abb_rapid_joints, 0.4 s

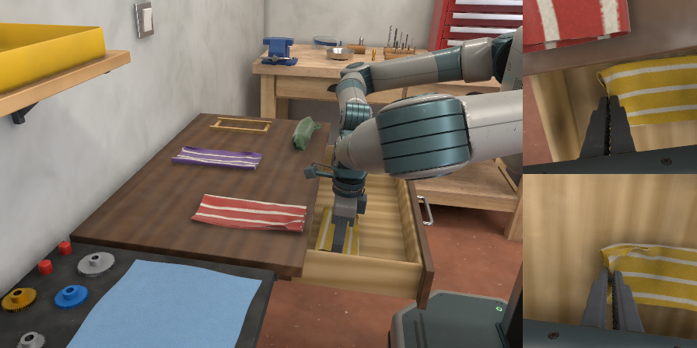R joints 74 18 -92 114 -110 85 -84, 487 17 723, 5 9 -99, 0 100 9, 8. L joints 98 44 -123 125 75 -63 82, 488 224 723, 5 -2 -100, -1 -100 2, 3. Torso joints 594. Base. Camera 492 1058 1333, 19 -88 -45, -98 -21 1
T_ROB_R: MoveAbsJ [74.2,18.5,-92.1,113.5,-110.1,84.7,-84.2], vmax, fine, tool0;
T_ROB_R: g_MoveTo 7.8;
T_ROB_L: MoveAbsJ [97.9,44.4,-123.2,124.7,75.2,-62.8,82.3], vmax, fine, tool0;
T_ROB_L: g_MoveTo 2.9;
Set_torso [593.9];
Set_base [0.0,0.0,0.0];

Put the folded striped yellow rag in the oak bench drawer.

T_ROB_R: MoveAbsJ [73.5,18.4,-92.8,112.7,-111.3,84.0,-84.8], vmax, fine, tool0;
T_ROB_R: g_MoveTo 4.6;
T_ROB_L: MoveAbsJ [96.7,42.9,-123.6,123.7,73.3,-63.4,83.7], vmax, fine, tool0;
T_ROB_L: g_MoveTo 0.6;
Set_base [0.2,-0.2,0.0];
